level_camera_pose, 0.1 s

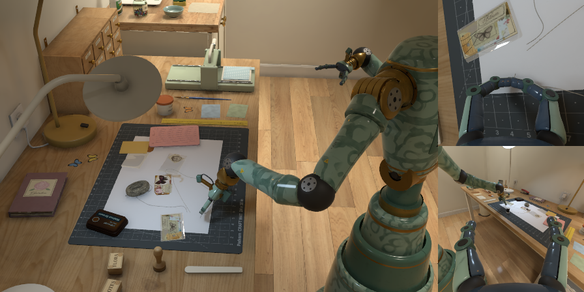R 349 695 1440, -74 7 -66, -66 -17 73, 83, tips 0 -50 96, 0 49 97. L -48 914 1043, -53 84 -11, 26 28 92, 0, tips 0 4 85, 0 -3 86. Camera 940, 0 56 83, 100 0 0
R587674610426507434434483573083t500500500i500500500 L488728511447584489526528592000t500500500i500500500

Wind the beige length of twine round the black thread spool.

R587674610426507434434482573083 L497729505457589483526530592000t500495497i500508496
